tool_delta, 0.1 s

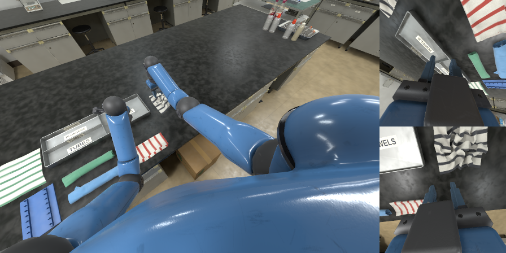R -208 600 612, -9 99 11, 77 0 64, 37. L -350 568 376, -32 90 30, -22 24 -95, 37. Base. Head -21 59. Camera 1589, 0 86 52, 100 0 0

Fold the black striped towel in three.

R497501515500500500500 L506503514500500500500 B500499499
